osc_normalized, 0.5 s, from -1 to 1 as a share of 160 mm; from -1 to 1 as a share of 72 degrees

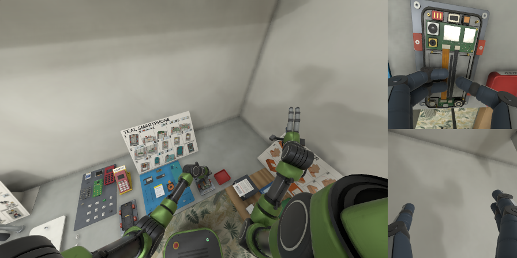R 501 -539 1273, 87 -46 19, -3 34 94, 126, tips 0 -75 146, 12 74 147, -12 74 147. L 469 -131 784, 3 -11 -99, 30 -95 11, 10, tips 0 13 129, 12 -14 131, -12 -14 131. Base. Camera 112 -13 1707, 67 -9 -73, -13 -99 0

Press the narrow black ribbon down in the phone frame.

[0.000, 0.000, 0.000, 0.000, 0.000, 0.000, -1.00, 0.000, 0.000, 0.000, 0.000, 0.000, 0.000, 0.000, 0.000, 0.000, -0.002, -0.002, 0.037, 0.000, 0.000, 0.000, 0.84, 0.000, 0.007, 0.000, 0.000, 0.013, -0.002, 0.000, 0.011, -0.002, 0.000, 0.000, 0.000]
